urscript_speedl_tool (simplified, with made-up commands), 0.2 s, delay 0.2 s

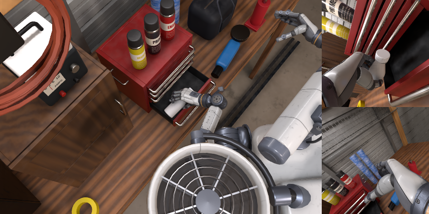R 433 898 684, -94 31 11, 8 -8 99, 96, tips 15 -12 123, 21 106 124, 4 106 125, -13 107 122, -28 104 102. L 54 1239 504, -51 85 -12, 70 33 -63, 48, tips 15 -16 124, 21 -78 125, 4 -79 125, -13 -73 121, -27 -88 110. Camera 1432, -3 93 36, 100 3 0

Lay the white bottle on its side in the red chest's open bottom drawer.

right: speedl(in_tool([0.000, 0.000, 0.000, 0.00, 0.00, 0.00]), a=5)
right: rq_move(0)
right: set_thumb([0.000, 0.000, 0.000])
right: set_index([0.000, 0.000, 0.000])
right: set_middle([0.000, 0.000, 0.000])
right: set_ring([0.000, 0.000, 0.000])
right: set_little([0.000, 0.000, 0.000])
left: speedl(in_tool([0.136, -0.033, -0.021, -0.02, -0.22, 0.60]), a=5)
left: rq_move(168)
left: set_thumb([0.000, 0.000, 0.000])
left: set_index([0.000, 0.000, 0.000])
left: set_middle([0.000, 0.000, 0.000])
left: set_ring([0.000, 0.000, 0.000])
left: set_little([0.000, 0.000, 0.000])
